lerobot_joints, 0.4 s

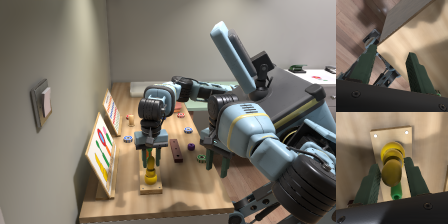R joints 138 -3 -92 66 -78 92 -29, 553 68 109, 0 0 -100, 99 14 0, 36. L joints 153 55 -88 133 -62 97 118, 358 212 172, 0 1 -100, 62 -79 0, 44. Torso joints 256. Base. Camera 589 878 647, -10 -92 -39, -99 10 2
{"right_j1.pos": 137.8, "right_j2.pos": -2.5, "right_j3.pos": -91.9, "right_j4.pos": 66.1, "right_j5.pos": -78.3, "right_j6.pos": 92.4, "right_j7.pos": -29.1, "right_grip.pos": 32, "left_j1.pos": 153.3, "left_j2.pos": 54.7, "left_j3.pos": -88.0, "left_j4.pos": 133.3, "left_j5.pos": -62.0, "left_j6.pos": 96.8, "left_j7.pos": 118.4, "left_grip.pos": 40, "t1.pos": 255.7, "forward.pos": 0.0, "left.pos": 0.0, "turn_left.pos": 0.0}

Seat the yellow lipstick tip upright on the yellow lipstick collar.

{"right_j1.pos": 137.7, "right_j2.pos": -2.2, "right_j3.pos": -91.6, "right_j4.pos": 66.4, "right_j5.pos": -78.3, "right_j6.pos": 92.0, "right_j7.pos": -28.9, "right_grip.pos": 12, "left_j1.pos": 153.3, "left_j2.pos": 54.7, "left_j3.pos": -88.0, "left_j4.pos": 133.3, "left_j5.pos": -62.0, "left_j6.pos": 96.8, "left_j7.pos": 118.5, "left_grip.pos": 40, "t1.pos": 255.7, "forward.pos": 0.1, "left.pos": 0.0, "turn_left.pos": 0.0}
